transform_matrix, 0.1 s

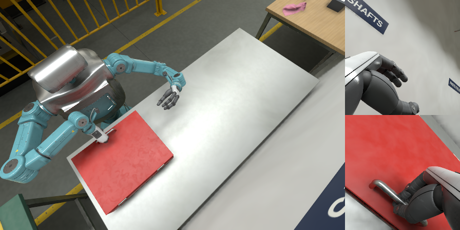R 344 -61 141, -34 -1 -94, 94 3 -34, 0, tips 15 43 123, 21 51 125, 4 49 123. L 490 272 335, 12 -99 -3, -76 -8 -65, 44, tips 15 -17 124, 22 -76 125, 4 -76 125. Base. Camera 812 112 1039, -32 21 -92, 63 77 -4
right matrix: -0.028 0.941 -0.338 0.344 1.000 0.026 -0.010 -0.061 0.000 -0.338 -0.941 0.141; gripper: 0.000; thumb: 0.015 0.043 0.123; index: 0.021 0.051 0.125; middle: 0.004 0.049 0.123
left matrix: -0.640 -0.759 0.122 0.490 -0.099 -0.076 -0.992 0.272 0.762 -0.647 -0.026 0.335; gripper: 0.044; thumb: 0.015 -0.017 0.124; index: 0.022 -0.076 0.125; middle: 0.004 -0.076 0.125
base: 0.000 0.000 0.000

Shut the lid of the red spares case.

right matrix: -0.032 0.941 -0.336 0.343 0.999 0.030 -0.009 -0.062 0.001 -0.336 -0.942 0.135; thumb: 0.017 0.064 0.113; index: 0.019 0.032 0.117; middle: 0.005 0.048 0.122
left matrix: -0.640 -0.759 0.122 0.489 -0.098 -0.076 -0.992 0.272 0.762 -0.647 -0.026 0.335; gripper: 0.045; middle: 0.004 -0.077 0.125
